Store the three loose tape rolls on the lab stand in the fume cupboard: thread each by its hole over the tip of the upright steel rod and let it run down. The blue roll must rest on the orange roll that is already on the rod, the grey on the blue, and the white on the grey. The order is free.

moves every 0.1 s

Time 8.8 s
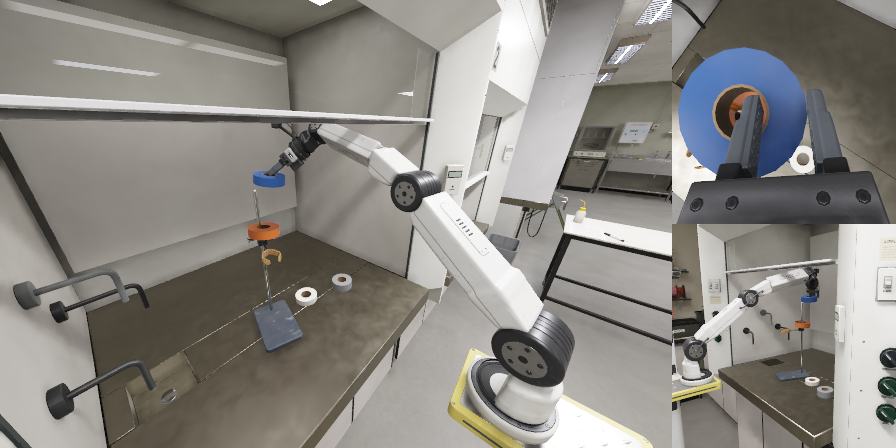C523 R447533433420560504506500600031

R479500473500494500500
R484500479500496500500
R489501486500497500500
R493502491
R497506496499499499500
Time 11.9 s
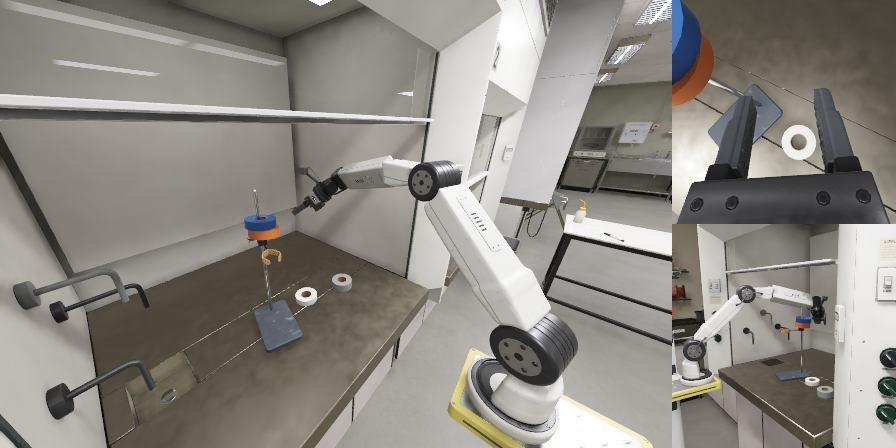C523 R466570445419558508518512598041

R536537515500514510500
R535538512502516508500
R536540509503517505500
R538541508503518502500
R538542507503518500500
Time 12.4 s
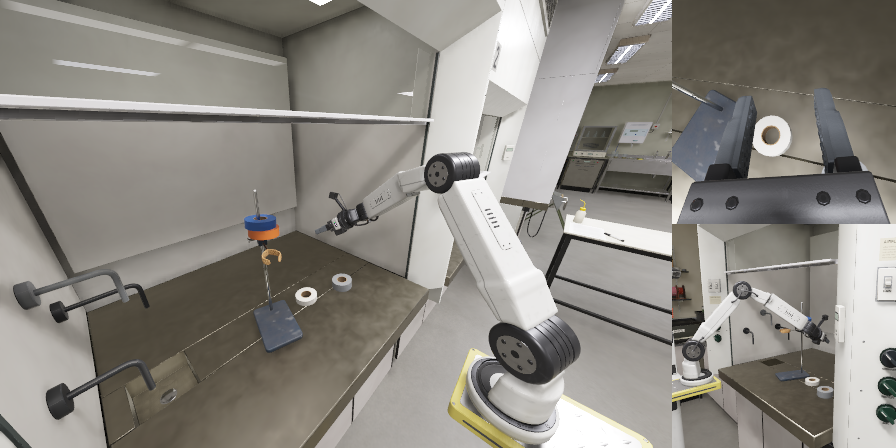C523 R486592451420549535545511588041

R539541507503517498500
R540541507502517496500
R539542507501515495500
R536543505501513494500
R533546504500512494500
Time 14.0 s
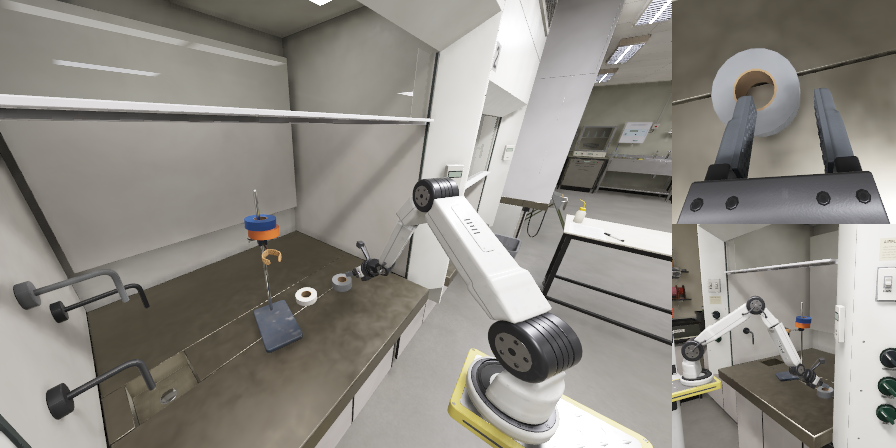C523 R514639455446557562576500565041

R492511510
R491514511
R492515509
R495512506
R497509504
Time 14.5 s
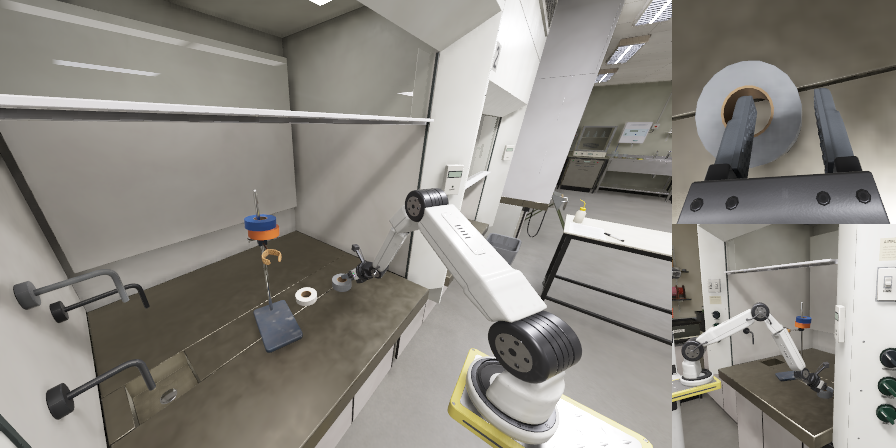C523 R510646460446557562576500565041

R498508502
R499505501
hold
hold
R500500500500501499460
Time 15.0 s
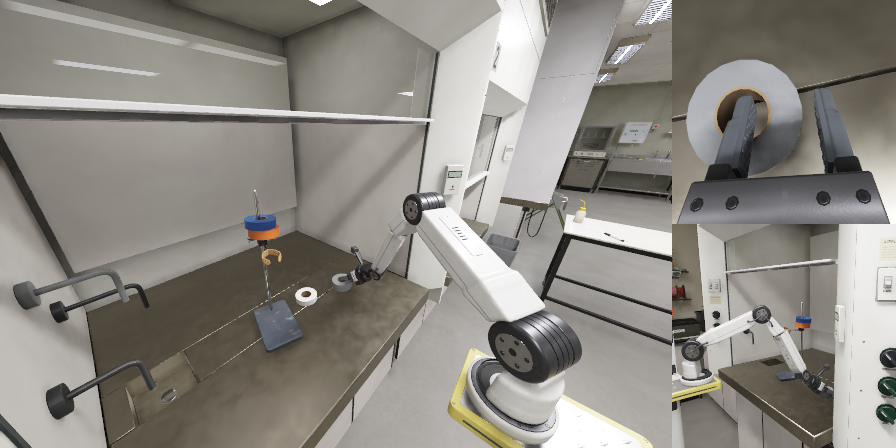C523 R510648461446557562576500565041

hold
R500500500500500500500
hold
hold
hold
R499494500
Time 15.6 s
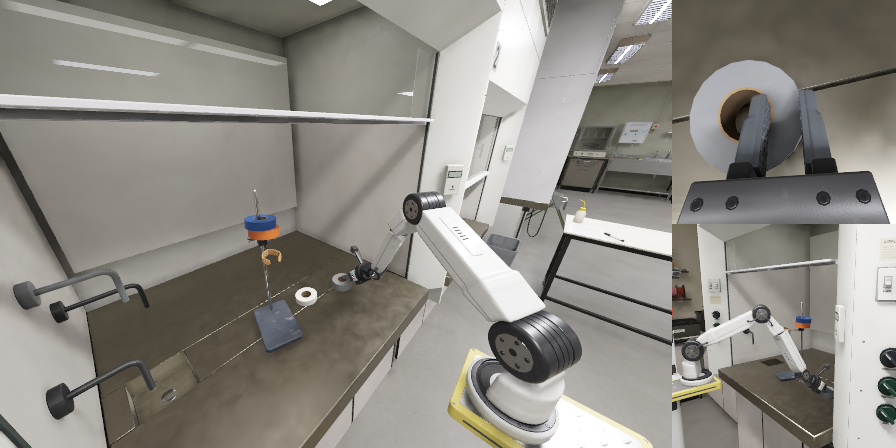C523 R510647461447557562576500565021

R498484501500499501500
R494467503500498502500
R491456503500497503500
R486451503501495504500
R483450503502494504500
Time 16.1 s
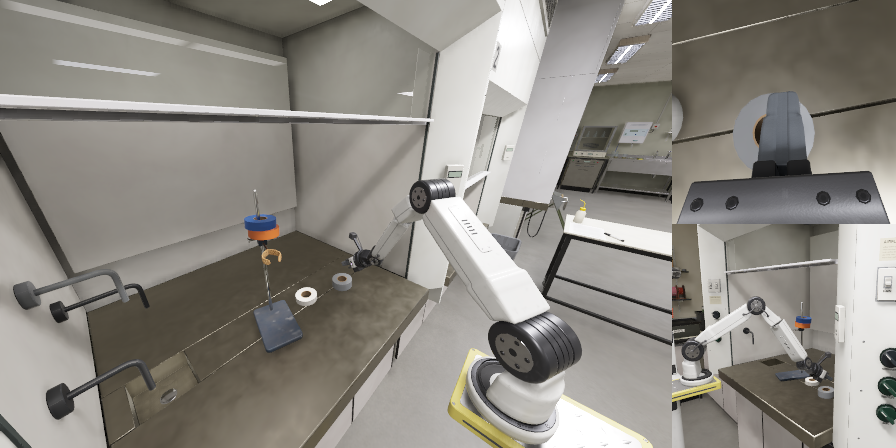C523 R506630462442555560573502569000

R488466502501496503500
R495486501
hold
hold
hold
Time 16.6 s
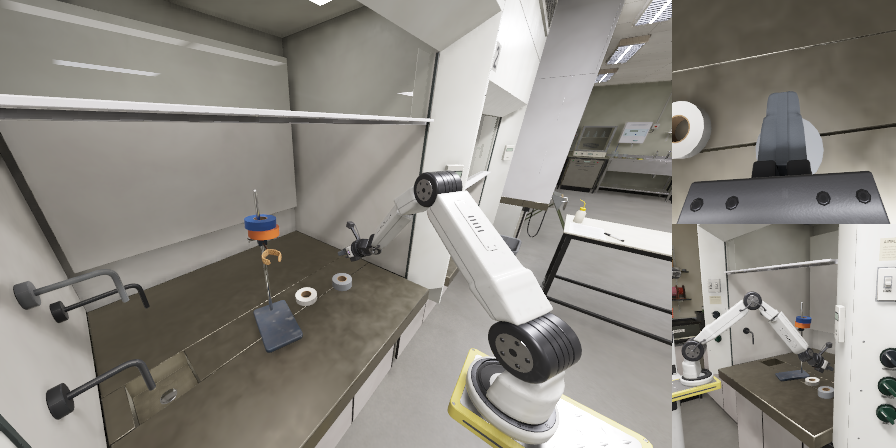C523 R503621462438553558570504571000

R503500497498500498500
R507501493495501496540
R516505490492503492540
R523513488491504489540
R522527491493505490500
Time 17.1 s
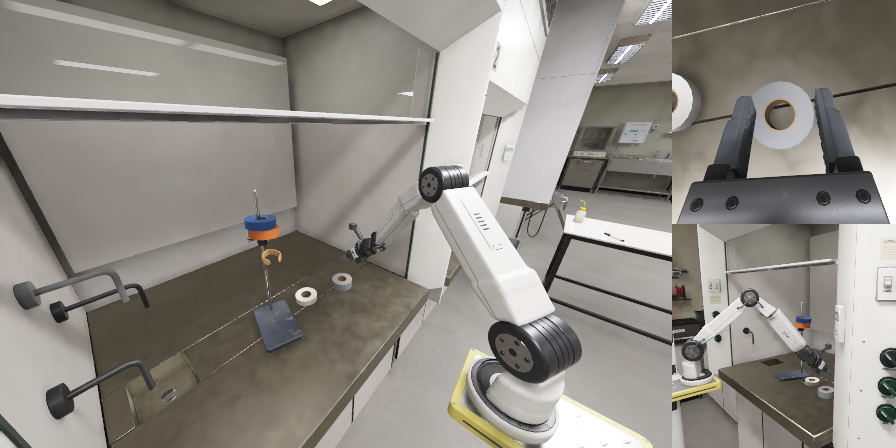C523 R510625458448566554574502568042

R517540494495504492500
R511536496497503495500
R506523499
R502511500
hold
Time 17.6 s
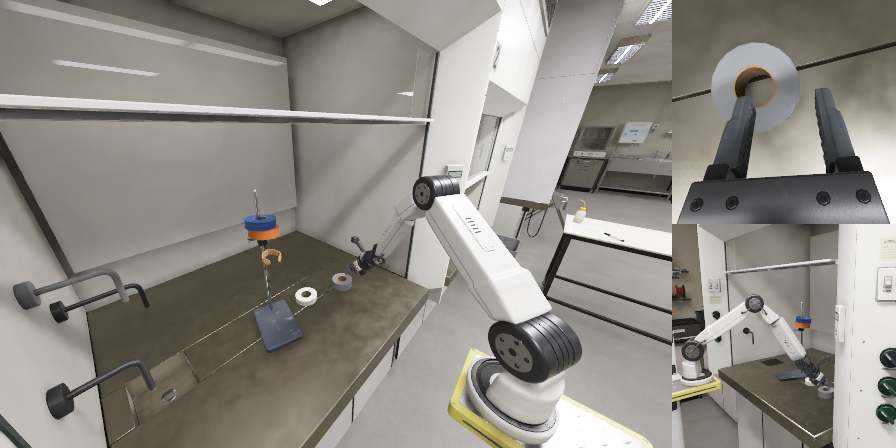C523 R514638457454571554576500565042

hold
R498504502
R495509505
R493514508
R493516509
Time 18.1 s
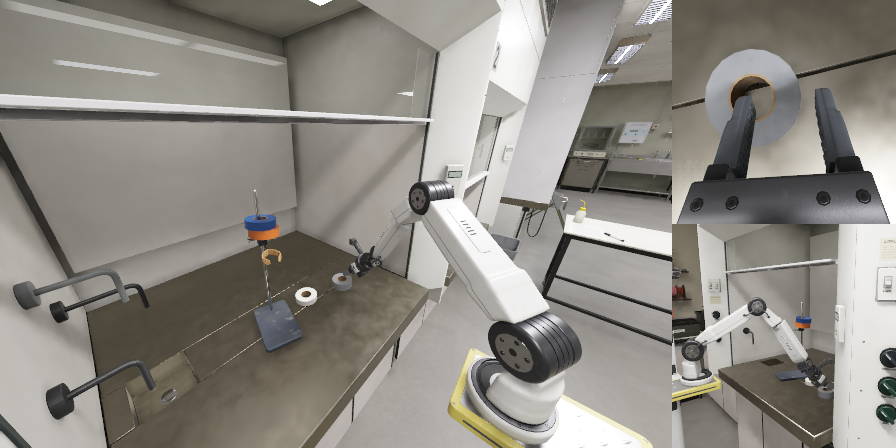C523 R512642459454571554576500565042

R494516507
R496513504
R497510503
R498508502
hold
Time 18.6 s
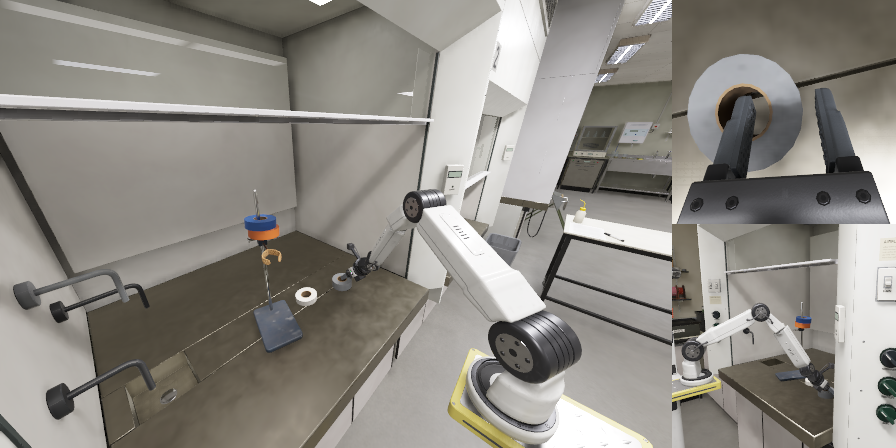C523 R510648461454571554576500565042

hold
hold
R500500500501500500460
R500500500501500500460
R500500500500500500460
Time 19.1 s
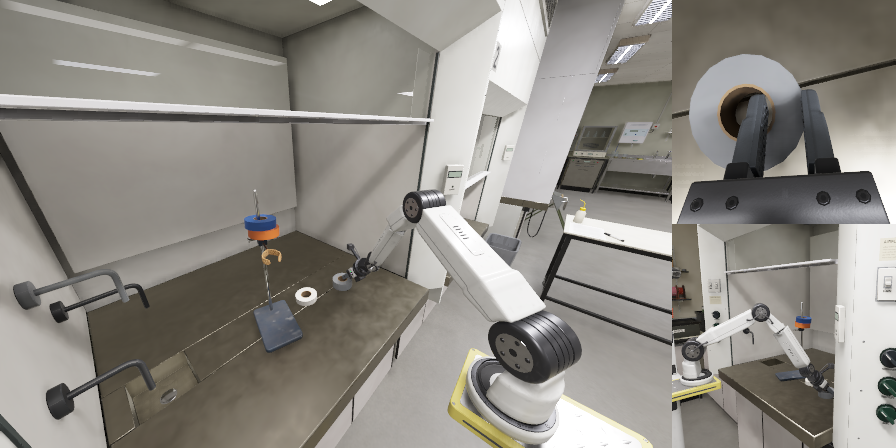C523 R510648461454570554576500565023

R500500500499500500477
hold
hold
hold
hold
R499493501
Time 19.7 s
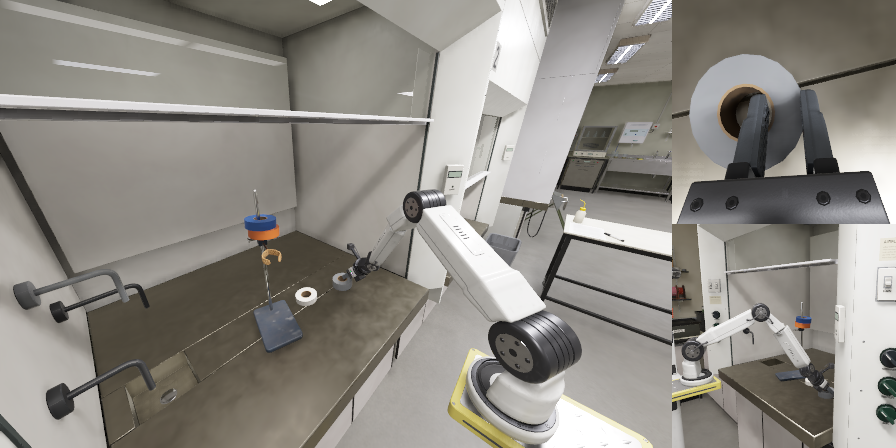C523 R510648461454571553576501565022

R497483501500499500500
R493468502501498502500
R491457501501497503500
R488450502502495503500
R484447502503493503500
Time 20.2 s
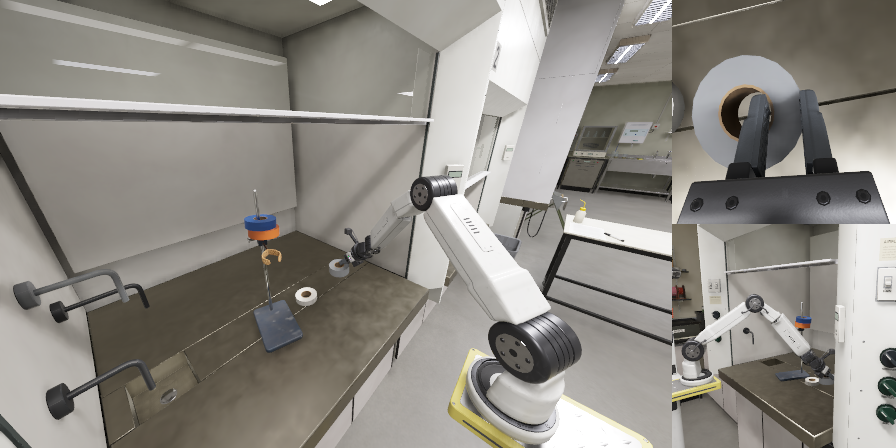C523 R506628462448568552572501569021

R480447501503491504500
R478448499503490504500
R476450497503488503500
R473451495503485503500
R472452493503483503500
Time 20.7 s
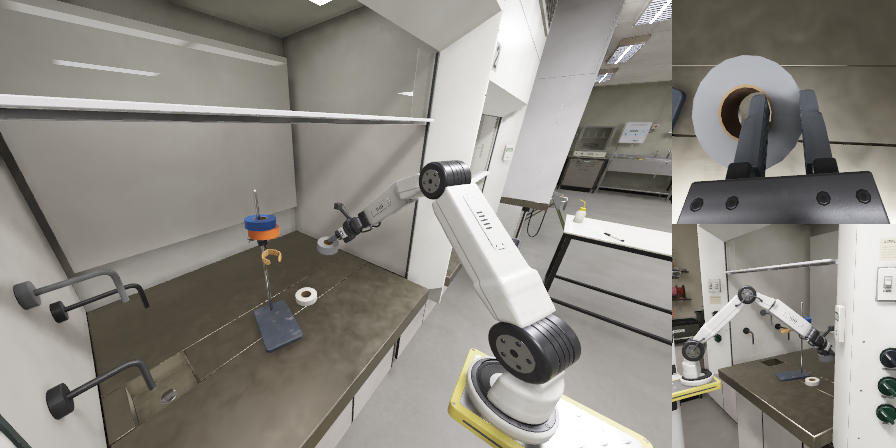C523 R493601461434562542554501584021

R472452491502482502500
R473452490501482501500
R475451491500482501500
R476451492499484500500
R476451494499486500500
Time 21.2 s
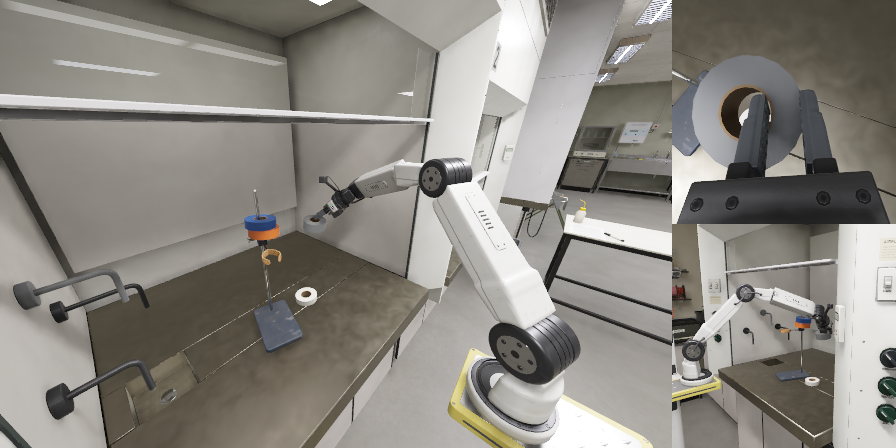C523 R479575456423561520526501597021

R475451496500490500500
R475452498500493500500
R473452497500496500500
R472453494500498501500
R472454489501499501500
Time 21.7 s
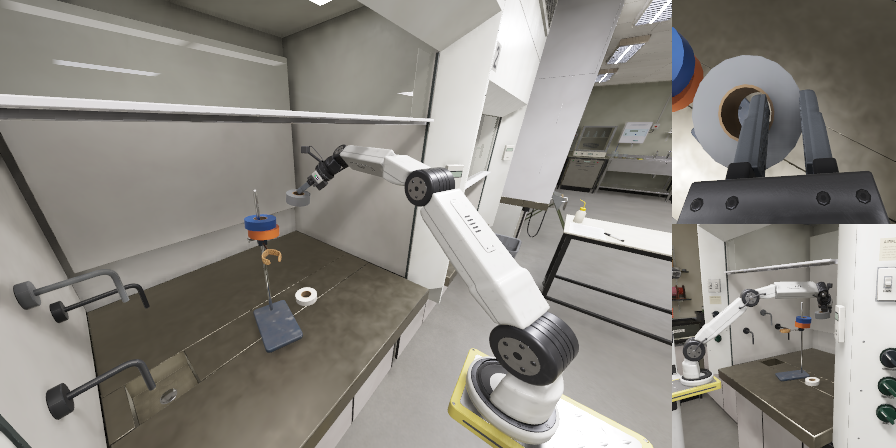C523 R465550453422561512516501599021

R473455484501499501500
R475458478501498501500
R479465476500498501500
R485474479500498501500
R490484484500498501500
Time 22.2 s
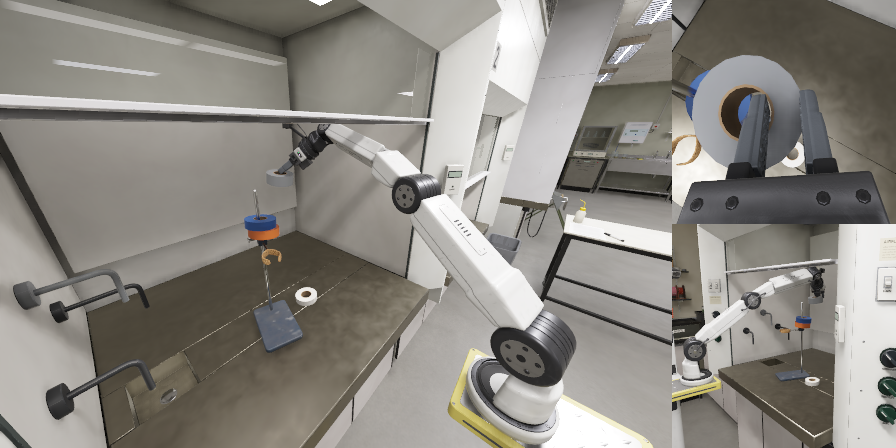C523 R455533443421560511513500599021

R496493492
R499497497
hold
hold
R496500495500498500500
R491500487500497499500
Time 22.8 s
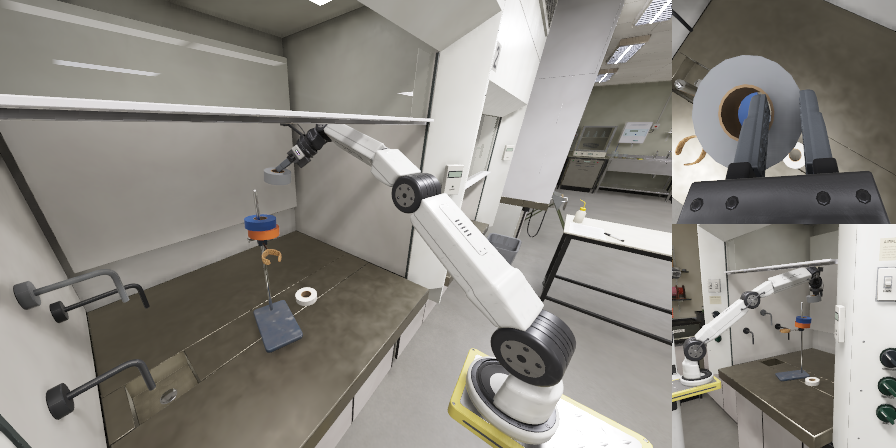C523 R453531440421560509511500599021

R483500477500496499500
R478500470500494499500
R477500468499494498500
R480501471499494498500
R485501479500496499500
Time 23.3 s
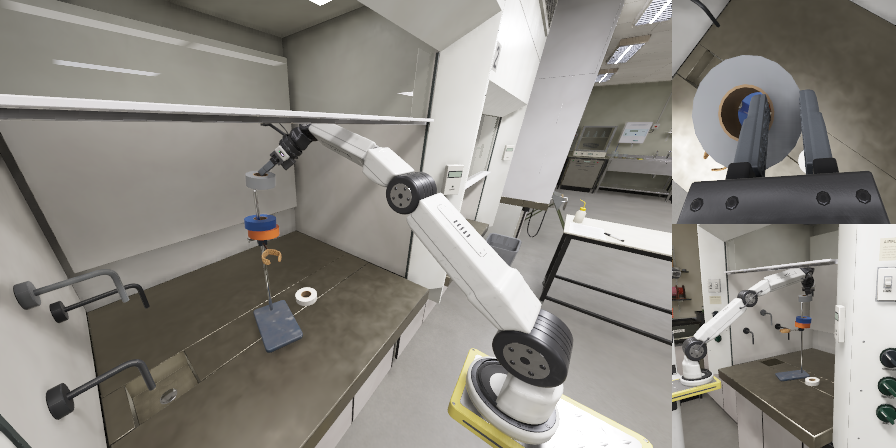C523 R443531426422562501502500600021

R490503487500497499500
R495506494
R499510500500500498500
R500512502500500497500
R499515502500500497500
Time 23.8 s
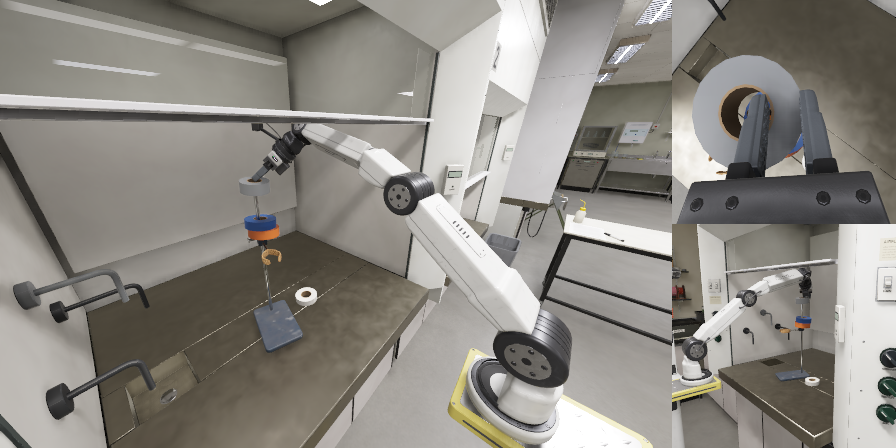C523 R440536423424565499499500600021

R499519501500500497500
R499522501500500496500
R499525501500500495500
R499526500500500496500
R500521499499500498500
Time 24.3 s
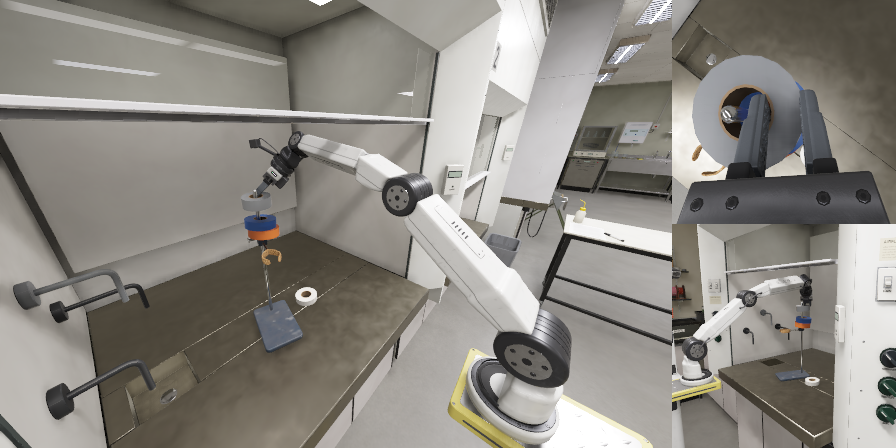C523 R439548424429570500499500600021

R501515500500500499510
R501508500
R500502500500500500500
hold
hold
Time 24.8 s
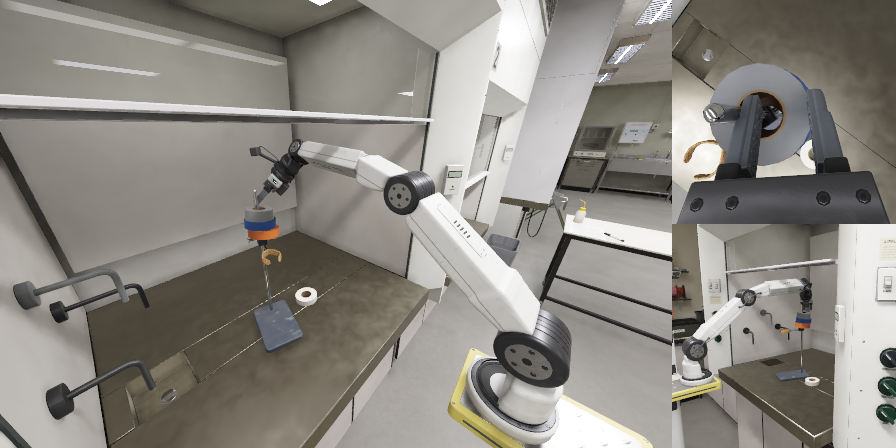C523 R439552423429571500499500600031

hold
R504495505500501500500
R511492512499503501500
R521494522498504504500
R529501528496505507511
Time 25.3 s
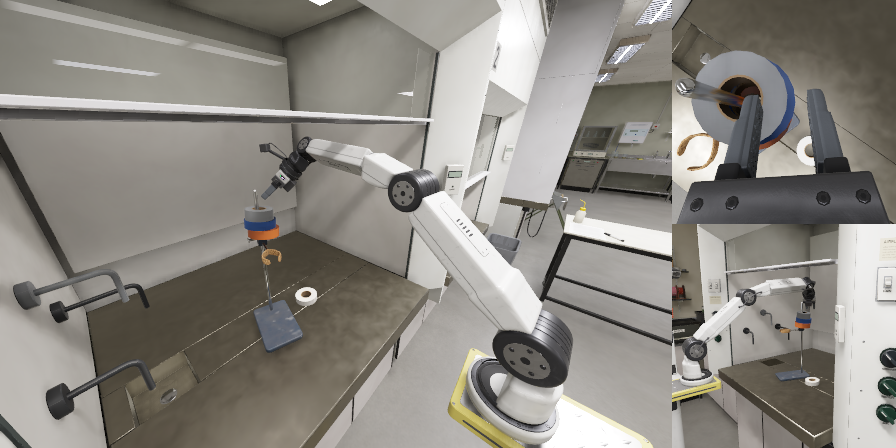C523 R445550430427568501503502600031

R531515527496506509500
R529529523497506509500
R526540518497507506500
R524547515498507504500
R519551511499505501500
